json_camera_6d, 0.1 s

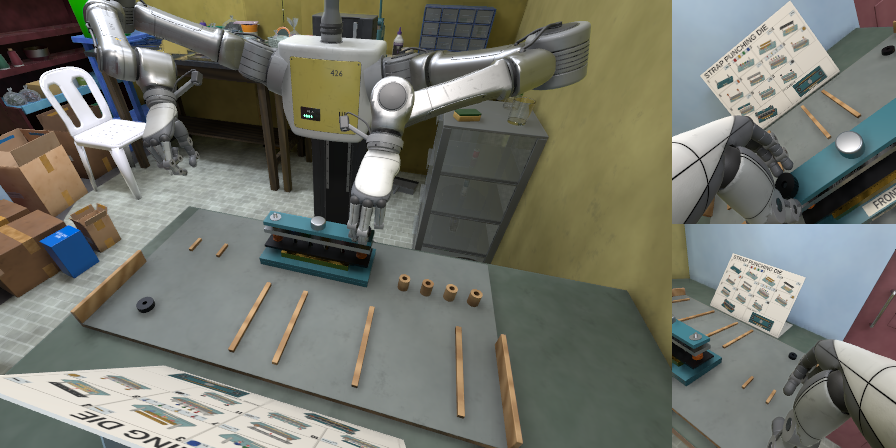R -335 -125 728, 32 79 52, -10 58 -81, 16, tips 16 28 122, 17 74 124, 7 47 80, -11 44 71. L 52 7 618, -2 78 63, 27 -60 75, 35, tips 14 -25 134, 25 -77 136, 7 -77 136, -10 -43 71. Base. Camera 517, 2 -78 -63
{"right": {"position": [-0.335, -0.125, 0.728], "rotation": [0.943, -0.202, -0.264, -0.104, 0.575, -0.811], "gripper": 0.016, "thumb": [0.016, 0.028, 0.122], "index": [0.017, 0.074, 0.124], "middle": [0.007, 0.047, 0.080], "ring": [-0.011, 0.044, 0.071]}, "left": {"position": [0.052, 0.007, 0.618], "rotation": [-0.962, -0.181, 0.202, 0.271, -0.600, 0.753], "gripper": 0.035, "thumb": [0.014, -0.025, 0.134], "index": [0.025, -0.077, 0.136], "middle": [0.007, -0.077, 0.136], "ring": [-0.010, -0.043, 0.071]}, "base": [0.000, 0.000, 0.000]}

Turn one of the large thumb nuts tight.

{"right": {"position": [-0.335, -0.125, 0.728], "rotation": [0.943, -0.202, -0.263, -0.104, 0.575, -0.812], "gripper": 0.016, "thumb": [0.016, 0.028, 0.122], "index": [0.017, 0.074, 0.124], "middle": [0.007, 0.047, 0.080], "ring": [-0.011, 0.044, 0.071]}, "left": {"position": [0.054, 0.007, 0.617], "rotation": [-0.962, -0.181, 0.202, 0.271, -0.600, 0.753], "gripper": 0.024, "thumb": [0.015, -0.032, 0.134], "index": [0.025, -0.070, 0.136], "middle": [0.007, -0.071, 0.136], "ring": [-0.010, -0.043, 0.072]}, "base": [0.000, 0.000, 0.000]}
